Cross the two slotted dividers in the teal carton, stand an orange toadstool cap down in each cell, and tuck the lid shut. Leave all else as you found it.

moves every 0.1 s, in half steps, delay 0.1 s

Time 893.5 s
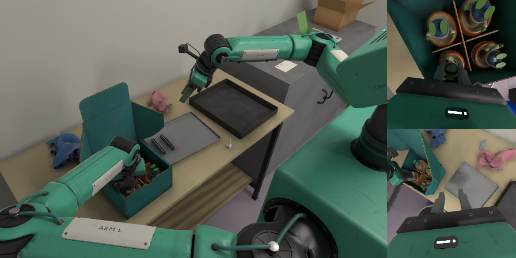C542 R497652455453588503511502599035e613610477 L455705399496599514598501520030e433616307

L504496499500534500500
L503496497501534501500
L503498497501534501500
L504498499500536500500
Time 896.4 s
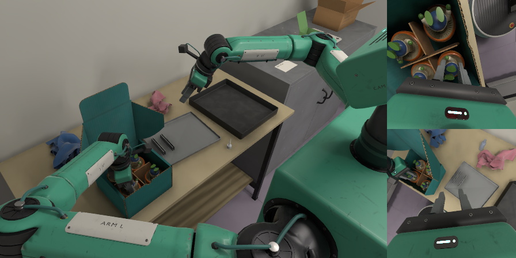C542 R497652455453588503511502599035e613610477 L457705398514599503522500402030e433617310

L501500501
L501502504
L501502504
L503500503
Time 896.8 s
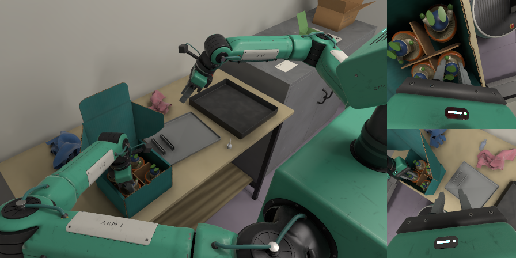C542 R497652455453588503511502599035e613610477 L456706399514599503522500403030e433617311

L503500503
hold
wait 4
L501500499
hold
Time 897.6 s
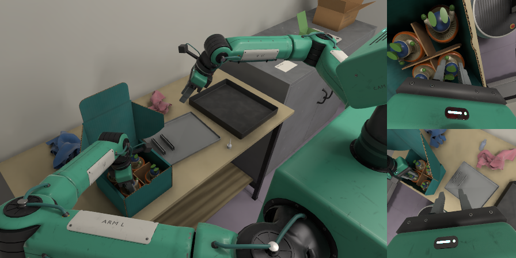C542 R497652455453588503511502599035e613610477 L457706400514599503522500403030e433617312

L501500499
hold
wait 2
L501500499
hold
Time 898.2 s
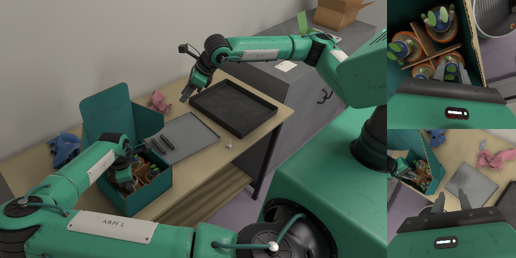C542 R497652455453588503511502599035e613610477 L456707400514599503522500403030e433618312

L501500499
hold
hold
L501498499501500501509
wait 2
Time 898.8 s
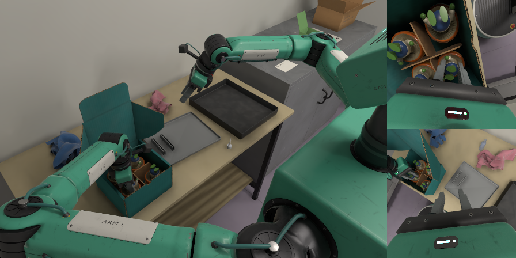C542 R497652455453588503511502599035e613610477 L456707400514599504522501403030e433618312

hold
hold
L501500499500500500510
L501500499500500500504
hold
